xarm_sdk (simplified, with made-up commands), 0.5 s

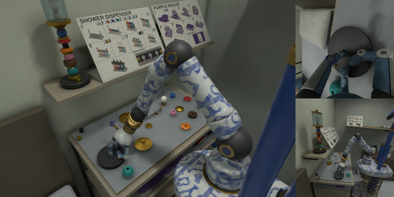R 493 237 39, 22 57 -79, -26 -75 -61, 9, tips 0 1 146, 16 9 108, -16 9 108. Base. Camera -98 485 734, 65 -54 -54, -66 -75 -5
arm.set_servo_cartesian([492.8, 237.4, 38.7, -142.5, -0.8, -19.8])
arm.set_gripper_position(57)
arm.move_thumb(0.0, 0.7, 146.4)
arm.move_index(16.3, 9.4, 108.3)
arm.move_middle(-16.3, 9.1, 107.9)
base.move(0.0, 0.0, 0.0)

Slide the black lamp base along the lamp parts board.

arm.set_servo_cartesian([487.5, 240.0, 38.8, -142.5, -0.2, -18.9])
arm.set_gripper_position(58)
arm.move_thumb(0.0, -1.1, 147.0)
arm.move_index(16.2, 9.3, 107.8)
arm.move_middle(-16.4, 9.1, 107.8)
base.move(-0.1, 0.0, 0.0)
